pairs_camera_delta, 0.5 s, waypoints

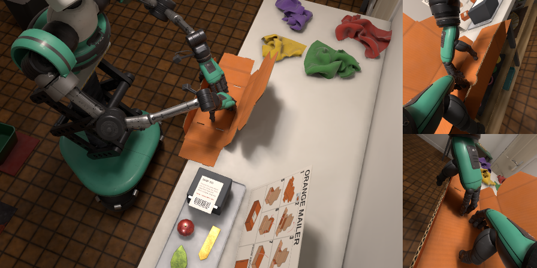R 69 -83 1541, 1 55 84, 62 -66 42, 67, tips 13 7 124, 20 91 125, 3 87 124, -13 89 122, -27 91 109. L 34 -180 1599, 2 47 88, -58 -71 39, 96, tips 16 8 123, 21 -106 124, 4 -106 126, -12 -107 122, -28 -104 102. Base. Camera 2073, 0 -54 -84

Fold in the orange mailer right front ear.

R: position x=-20 y=+0 z=-56 rotation rx=+9.3 ry=+8.9 rz=+16.1 grip=+9 thumb thumb_x=+2 thumb_y=-5 thumb_z=+1 index index_x=+1 index_y=+1 index_z=+1 middle middle_x=+1 middle_y=+4 middle_z=+1 ring ring_x=+0 ring_y=+3 ring_z=+0 little little_x=+0 little_y=+3 little_z=-1 | L: position x=+1 y=+10 z=+15 rotation rx=+2.3 ry=-2.4 rz=+1.7 thumb thumb_x=-2 thumb_y=-1 thumb_z=+0 index index_x=+0 index_y=+0 index_z=+0 middle middle_x=+0 middle_y=-7 middle_z=+0 little little_x=+0 little_y=+0 little_z=+0 | base forward=+0 left=+0 turn_left=+0.0
